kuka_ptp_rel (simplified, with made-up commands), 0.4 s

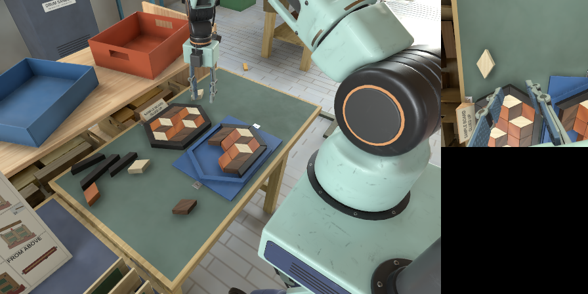R joints 18 62 -14 75 18 46 34, 566 -260 776, -1 1 -100, -95 -32 1, 49. Torso joints 365. Base. Camera 28 350 1343, 43 -56 -71, -79 -61 0

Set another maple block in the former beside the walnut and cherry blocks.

PTP_REL {A1 3.81, A2 11.00, A3 0.59, A4 -24.57, A5 -2.32, A6 12.48, A7 -3.44}
